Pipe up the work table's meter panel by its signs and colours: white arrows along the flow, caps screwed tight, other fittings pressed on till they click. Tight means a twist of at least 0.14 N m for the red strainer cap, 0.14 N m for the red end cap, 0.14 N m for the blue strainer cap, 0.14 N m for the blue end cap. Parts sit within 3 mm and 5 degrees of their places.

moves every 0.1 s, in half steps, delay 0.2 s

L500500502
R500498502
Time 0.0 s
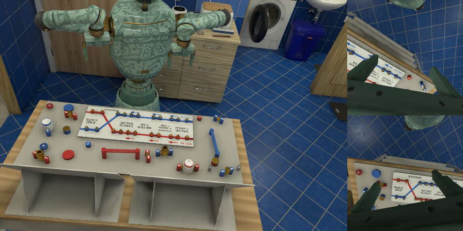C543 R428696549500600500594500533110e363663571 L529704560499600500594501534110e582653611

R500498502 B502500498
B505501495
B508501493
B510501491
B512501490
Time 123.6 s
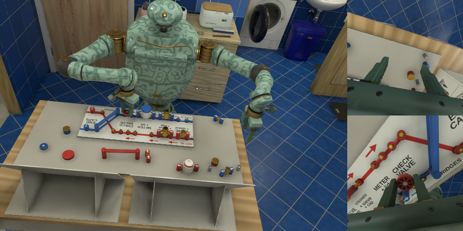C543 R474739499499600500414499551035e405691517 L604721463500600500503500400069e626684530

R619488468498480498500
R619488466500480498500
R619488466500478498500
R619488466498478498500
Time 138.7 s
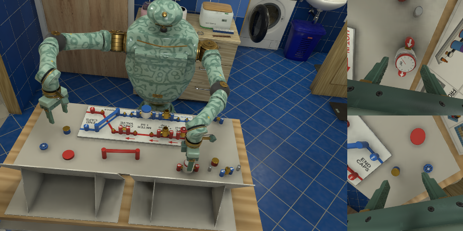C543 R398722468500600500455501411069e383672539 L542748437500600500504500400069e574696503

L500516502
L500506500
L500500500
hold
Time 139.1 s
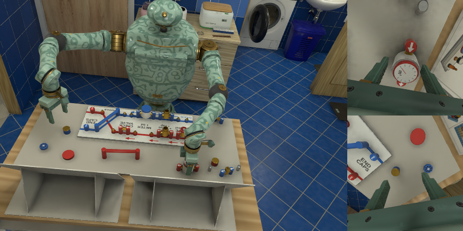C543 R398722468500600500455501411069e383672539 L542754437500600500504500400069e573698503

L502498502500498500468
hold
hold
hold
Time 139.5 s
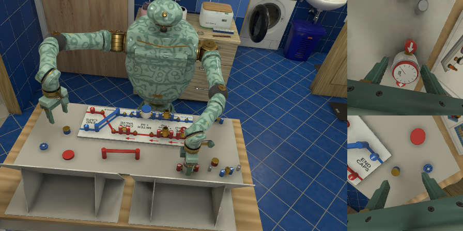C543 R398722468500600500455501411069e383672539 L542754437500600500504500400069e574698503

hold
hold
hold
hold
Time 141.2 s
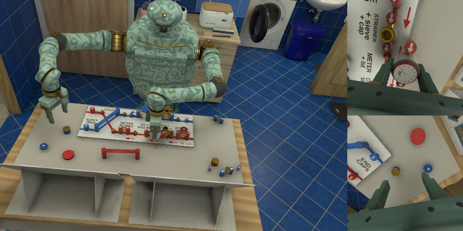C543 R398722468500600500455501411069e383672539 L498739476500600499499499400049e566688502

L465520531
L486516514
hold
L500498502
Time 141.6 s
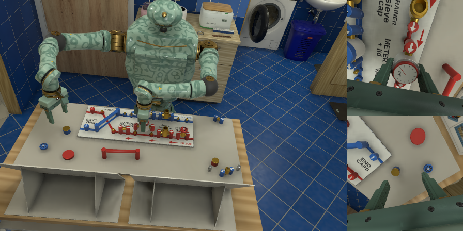C543 R398722468500600500455501411069e383672539 L489742484501600500497500400049e559688502

hold
hold
L500504500
L500510500
L500512502
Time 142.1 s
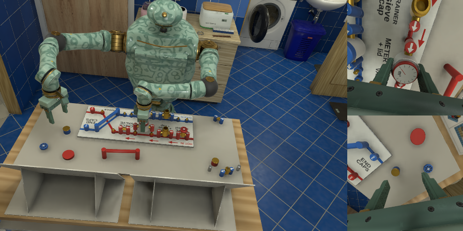C543 R398722468500600500455501411069e383672539 L489743484500600500497500400049e559689502

L500512502
L500514502
L500516500
L500518500
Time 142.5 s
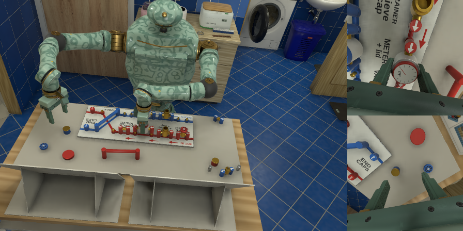C543 R398722468500600500455501411069e383672539 L489746484500600500497500400049e559691502

L500518502
L500518502
L500522502
hold
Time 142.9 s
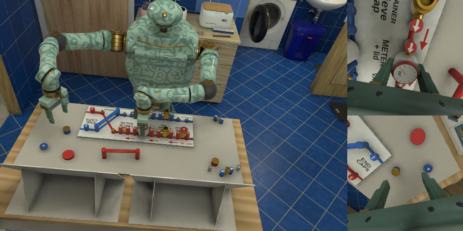C543 R398722469500600500455500411069e383672539 L489749484500600500497500400050e559693502

L500522502500498500500
hold
hold
L500510502
L500500502
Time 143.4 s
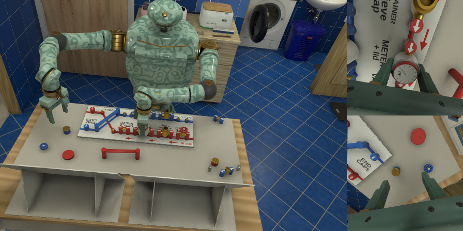C543 R398722469500600500455500411069e383672539 L489749484500600500498500400050e559693502

L500496502
L500494502
hold
hold
L500496502500500500513
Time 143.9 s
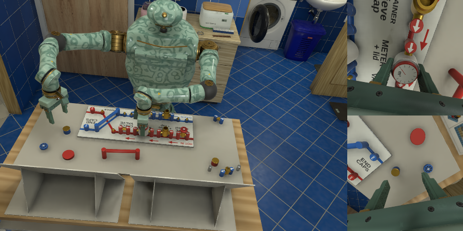C543 R398722468500600500455501411069e383672539 L489749484500600500498500400050e559693502

L500498502
L500498502
L500496500
L500480500
L504462500
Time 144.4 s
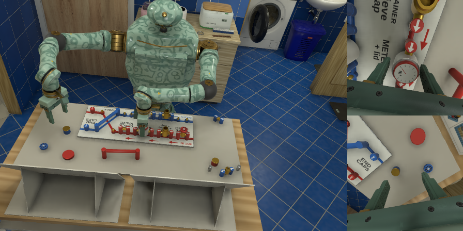C543 R398722469500600500455501411069e383672539 L489749484500600500497500400063e559693502

L516442495498498500500
L536432485500496500479
L565450468500492500500
L593478455500490500500
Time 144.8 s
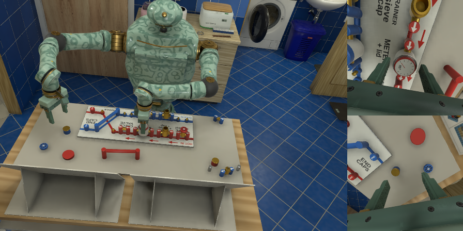C543 R398722469500600500455501411069e383672539 L491739483500600499498499400063e563685502

L604496449502488500500
L606502449502488500500
L606504451500488500500
L606504451500490498500
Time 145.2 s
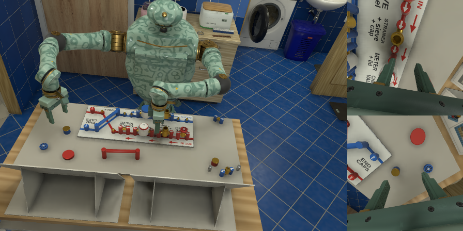C543 R398722468500600500455501411069e383672539 L511735473500600500506500400042e579684503

L606504449500490498500
L604504449500488500500
L604504449500488500500
L606504449498488498500
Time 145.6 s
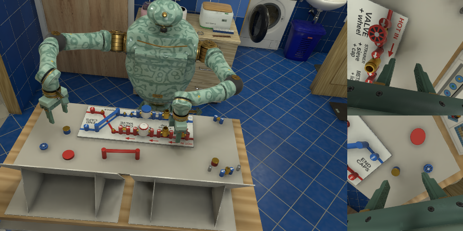C543 R398722468500600500455501411069e383672539 L534736461500600500515500401042e592686507

L606504449498488498500
L604504449500488500500
L604504449500488500500
L602504451498490498500
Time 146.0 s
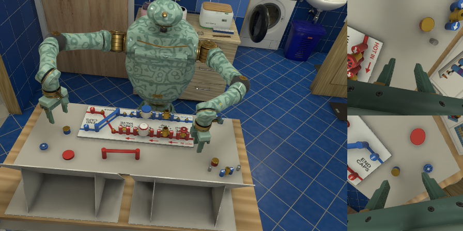C543 R398722468500600500455500411069e383672539 L557737450500600500523500403042e599688509

L599506453498490498500
L589510455500490498500
L565516468500492498500
L537520481
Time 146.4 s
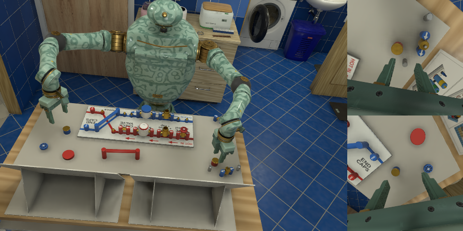C543 R398722469500600500455500411069e383672539 L579738439499600500531500405042e596690508

L516512491
hold
hold
hold
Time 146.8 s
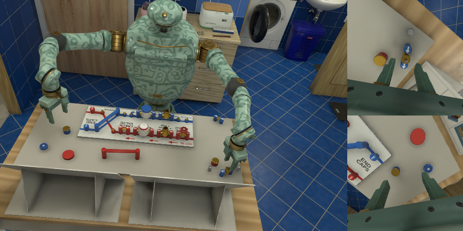C543 R398722468500600500455501411069e383672539 L586742435500600500534500406042e594691507

hold
hold
L498498500
hold
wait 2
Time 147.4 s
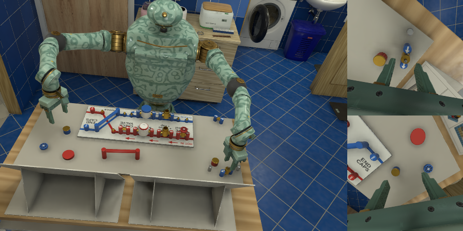C543 R398722468500600500455501411069e383672539 L586742435500600500534500406042e594691507

L500510500500498500500
L500526500
L500542500500498500500
L500552500
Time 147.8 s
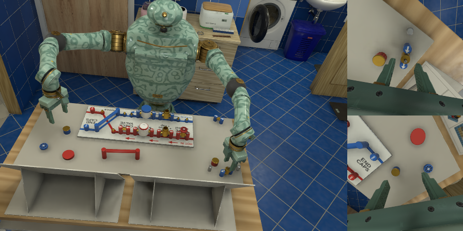C543 R398722468500600500455501411069e383672539 L586744435500600500535500406042e593692507

L500546500
L500534502
L500518502
L500508502
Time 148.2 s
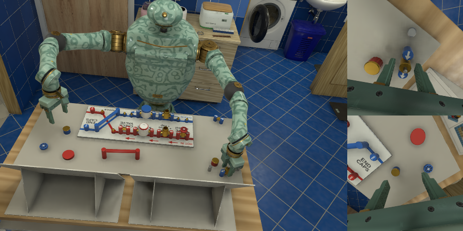C543 R398722468500600500455501411069e383672539 L586754435500600500535500406042e592697507

hold
hold
L500498500498500502469
hold
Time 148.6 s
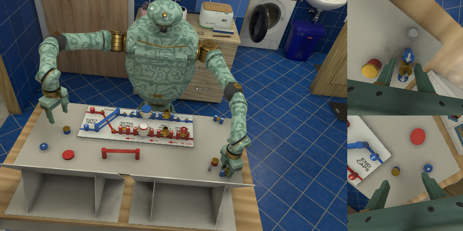C543 R398722468500600500455501411069e383672539 L586755435500600500535500406042e592697507

L500498502500500500500
hold
hold
hold
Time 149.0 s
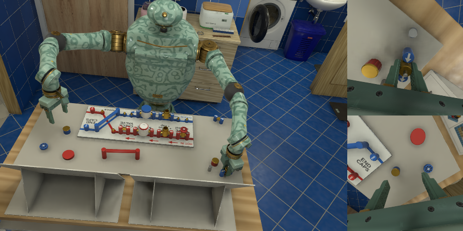C543 R398722468500600500455501411069e383672539 L586755435500600500535500406022e593697507

L498480504
L492462512500502500500
L479450535500504500500
L464450561500508500500
L451460584500512500500
